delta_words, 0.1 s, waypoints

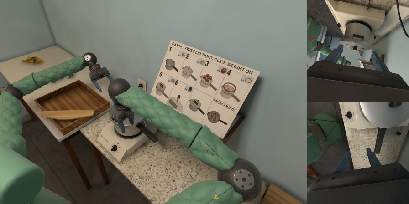R -112 639 554, 7 100 -3, 59 -1 81, 51. L -279 678 905, 55 58 -60, 74 0 67, 85. Camera 1716, 1 66 75, 100 -1 0

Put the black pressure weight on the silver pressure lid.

R right 30 down 10 near 70 tipnear 1 ccw 18 tipright 2 open 1 L right 1 up 1 tipaway 0
